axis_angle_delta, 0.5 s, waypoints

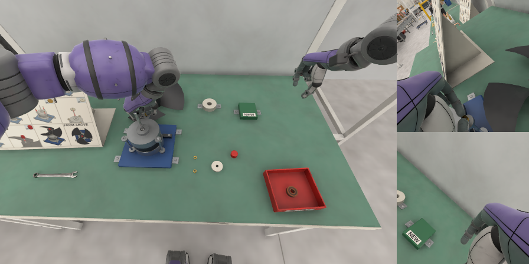R 530 -268 202, 0 0 -100, 97 23 0, 22, tips 15 21 124, 15 73 126, 7 43 74, -10 40 66. L 472 212 97, 6 -5 -100, 13 -99 5, 0, tips 18 -35 106, 19 -55 108, 6 -44 68, -10 -41 61. Base. Head 4 55. Camera 115 5 537, 57 4 -82, 8 -100 0

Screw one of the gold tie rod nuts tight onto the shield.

right position: 0.0 0.0 0.0; thumb: 0.0 0.0 0.0; index: 0.0 -0.1 0.0; middle: 0.0 0.1 -0.1; ring: 0.0 0.0 0.0
left position: 0.0 0.0 -0.3; gripper: 0.0; thumb: 0.0 -0.2 -0.2; index: 0.0 0.2 -0.1; middle: 0.0 0.0 0.1; ring: 0.0 0.0 0.0
